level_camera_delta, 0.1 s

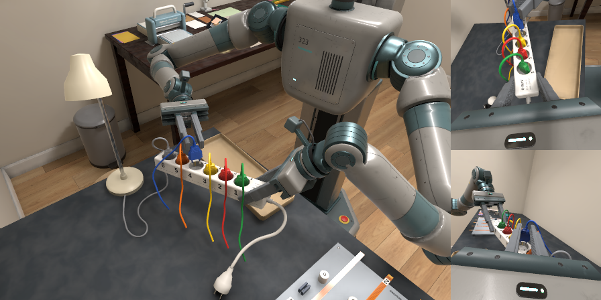R -76 497 585, 26 -1 -96, -96 -5 -26, 23. L 63 562 486, -60 76 25, 51 12 85, 55. Camera 708, 0 66 75, 100 0 0

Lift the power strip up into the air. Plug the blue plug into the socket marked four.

R501515498499501501490 L500499500501500502490
